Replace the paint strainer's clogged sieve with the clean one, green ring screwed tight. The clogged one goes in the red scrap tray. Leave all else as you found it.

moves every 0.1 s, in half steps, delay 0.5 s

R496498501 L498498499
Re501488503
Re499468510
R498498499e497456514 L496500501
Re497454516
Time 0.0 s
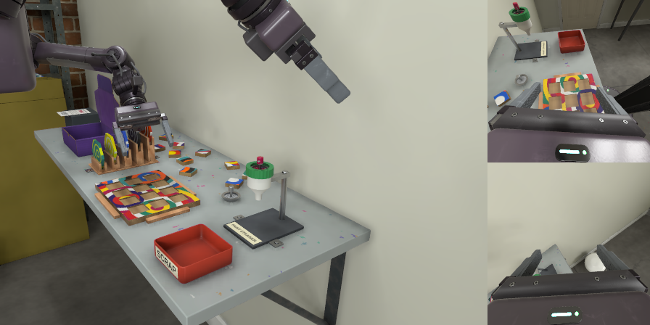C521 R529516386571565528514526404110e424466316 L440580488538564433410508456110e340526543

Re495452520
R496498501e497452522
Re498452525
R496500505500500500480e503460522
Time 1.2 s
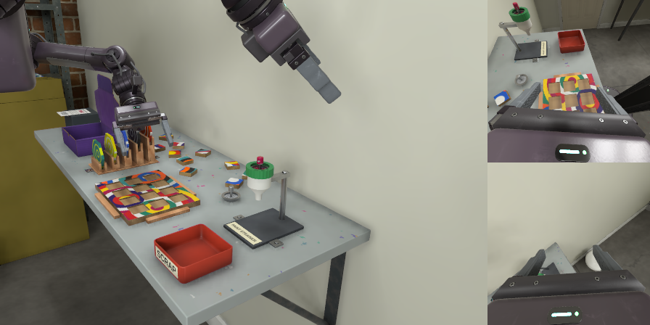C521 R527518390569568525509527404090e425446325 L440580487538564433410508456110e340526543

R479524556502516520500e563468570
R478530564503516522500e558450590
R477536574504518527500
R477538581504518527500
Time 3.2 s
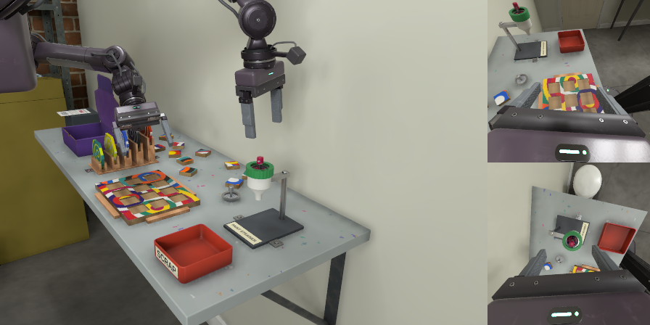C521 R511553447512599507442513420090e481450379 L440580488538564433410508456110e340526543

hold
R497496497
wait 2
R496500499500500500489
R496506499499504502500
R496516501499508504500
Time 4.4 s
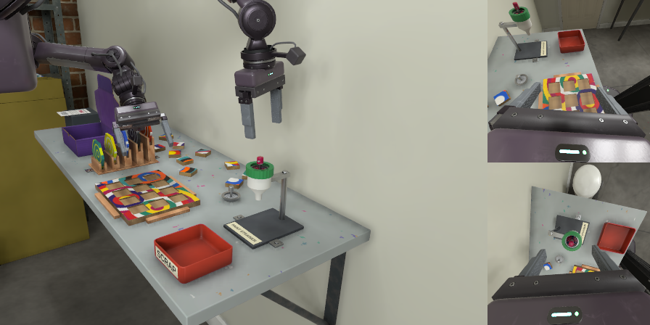C521 R511553447512599506441512420090e481451379 L440580488538564433410508456110e340526543

R496522501498516506500
R496508499499546502500
R496500499500582500500
R499498497500598500500
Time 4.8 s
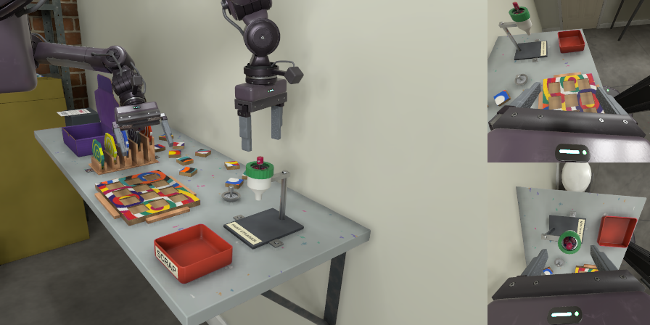C521 R510563448504600502429504429079e484455386 L440580488538564433410508456110e340526543

R501498498500600500500
R499500497500600500500
R496500499500600500500e502508501
R498498499501600498500e500500506
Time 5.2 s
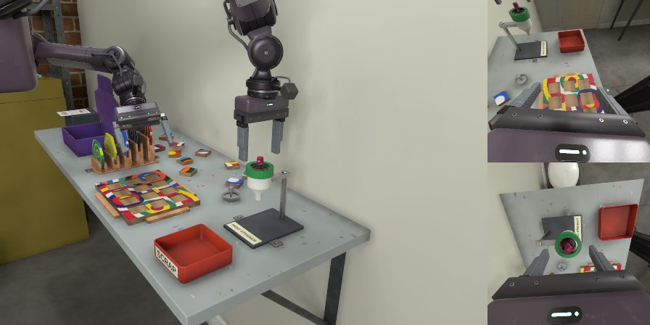C521 R510568449500600499416500446079e485460389 L440580488538564433410508456110e340526543

R498496499501600498500e500498506
R496498499500600500500e501500504
R499500497500594500500
R499500497500558500500e501502504
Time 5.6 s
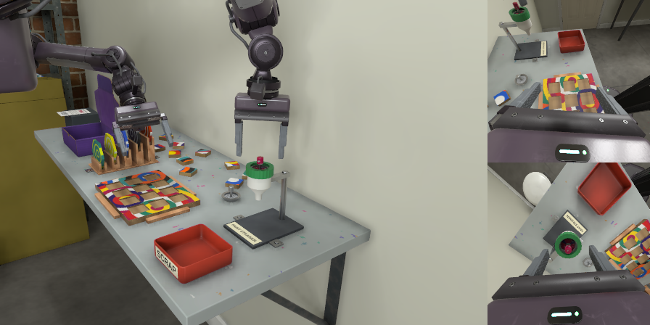C521 R510568449499600499402499518079e487464386 L440580488538564433410508456110e340526543

R499498497500520500500
hold
hold
hold
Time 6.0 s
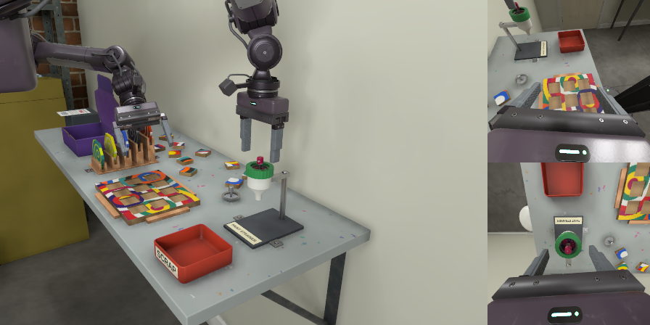C521 R509568449500600500441500581079e487464386 L440580488538564433410508456110e340526543

R498508499
R499518497e501502515
R499528497e499496523
R501534498e499498527
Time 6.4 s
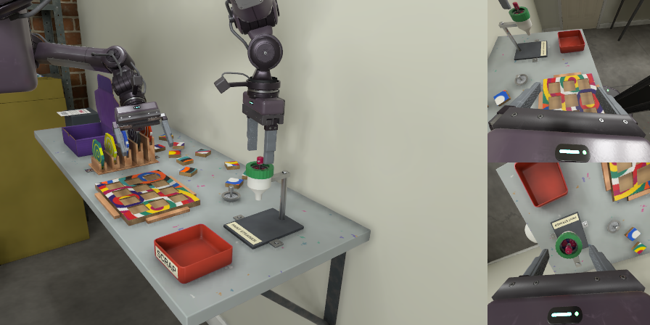C521 R510568449500600500464500593079e487464386 L440580488538564433410508456110e340526543

R499528497e500500519
R497518497502500501500e500502513
R497510497e499500508
R497502497e500502506
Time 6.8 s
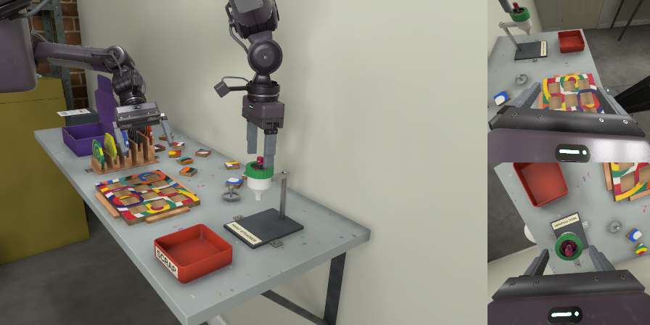C521 R510571449500600500464500593079e487464387 L440580488538564433410508456110e340526543

hold
R498498499500500500475
hold
hold
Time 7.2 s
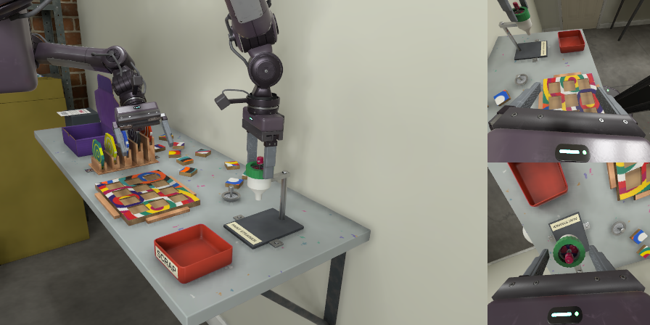C521 R510577449499600500464500593079e486463391 L440580488538564433410508456110e340526543

R499498497
hold
hold
hold
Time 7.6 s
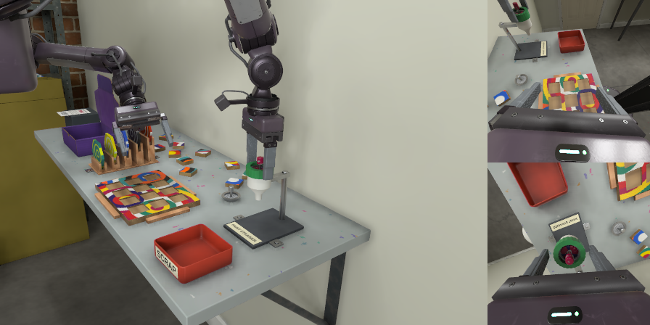C521 R510577449499600500464499593079e486463391 L440580488538564433410508456110e340526543

hold
R499498496501500498494
hold
hold
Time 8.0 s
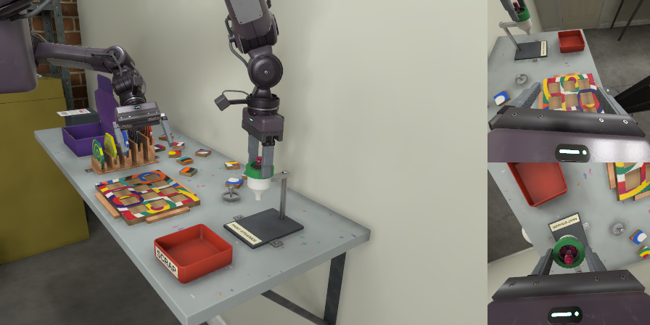C521 R510577449499600501464499593060e486463391 L440580488538564433410508456110e340526543

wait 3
R499498496498468499500e501502509
R499498496498434499500e501502511
R498498495498412499500e501504509
R498498495498400499500e500500506
R497498497499394497500e501502511
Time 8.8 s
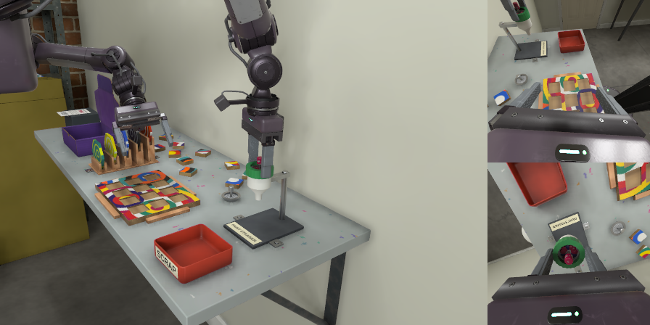C521 R510577449500600501464499593060e486463390 L440580488538564433410508456110e340526543

R497498497499394497500e499500508
R497498497499394497500e499500508
R497498497499392497500e500502506
R497498497499392497500e500500506
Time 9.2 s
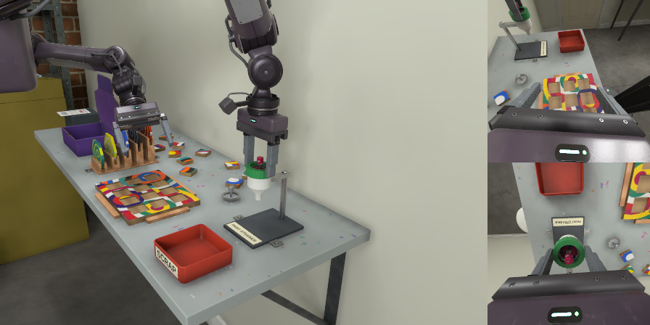C521 R510577449499600501423499563060e487463390 L440580488538564433410508456110e340526543

R497498497501392496500e500500506
R495498496501392496500e501502504
R494498498501392496500e501504503
R494498498501392496500e501504503
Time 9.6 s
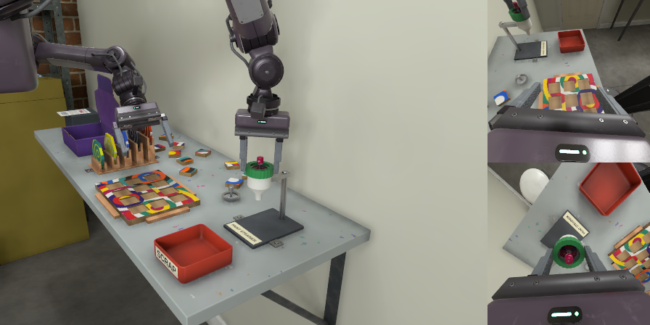C521 R510577449499600500400499498060e486463391 L440580488538564433410508456110e340526543

R494498498501392496500e501504503
R494498498503394497500e500500500
R495498496503392499500e500500500
R495498496503392499500e501502498
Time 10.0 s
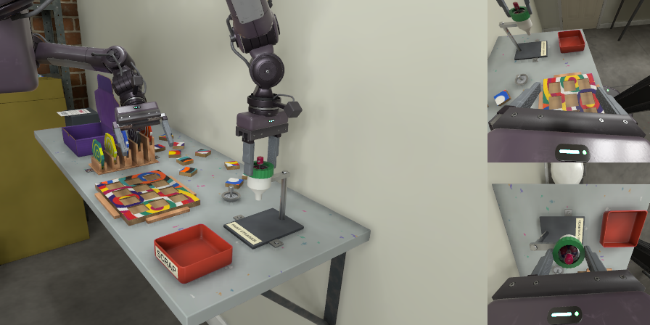C521 R510577449499600500432499426060e486463391 L440580488538564433410508456110e340526543

R495498496503394499500e501502498
R495498496502392501500e502506501
R495498496501392503500e502506501
R495498496501394503500e501504503
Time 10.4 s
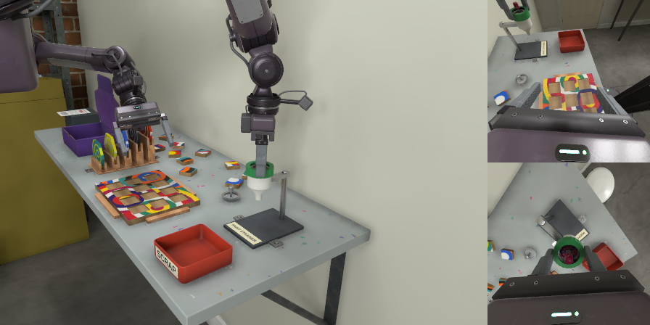C521 R510577449500600499516499401060e486463392 L440580488538564433410508456110e340526543

R496498494501392503500e501504503
R496498494499392502500e501504503
R496498494499392502500e501504504
R498498495499394502500e501502504
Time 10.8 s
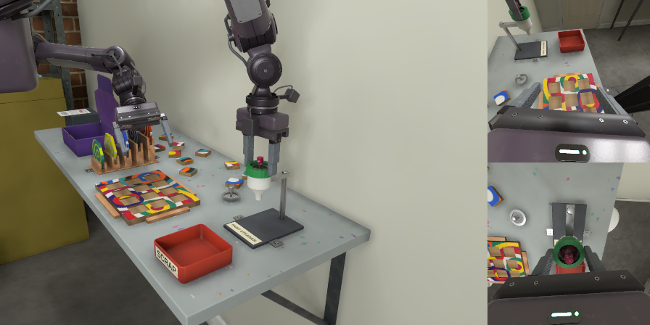C521 R510576449501600500577499436060e486463391 L440580488538564433410508456110e340526543

R498498495499394502500e501502509
R498498495497392501500e501504509
R498498495497394501510e501506509
R498498495497406501500e501504511
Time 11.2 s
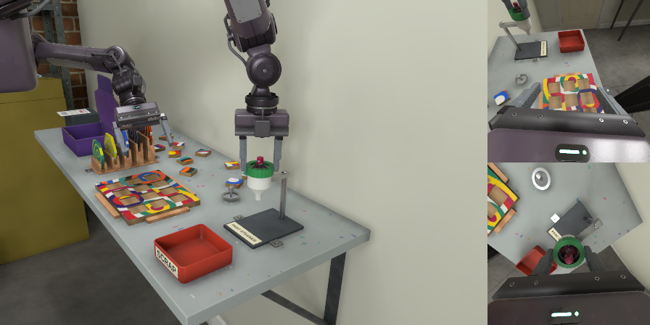C521 R510576449501600501599499511060e486463391 L440580488538564433410508456110e340526543

R498500495498426499500
R497500497498460499500e500500513
hold
hold
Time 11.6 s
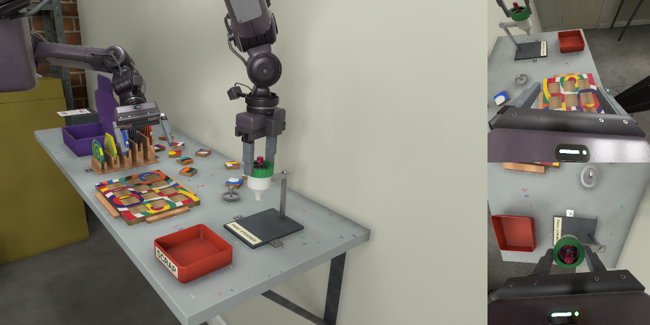C521 R510576449500600501560499580060e486463390 L440580488538564433410508456110e340526543

hold
hold
hold
hold
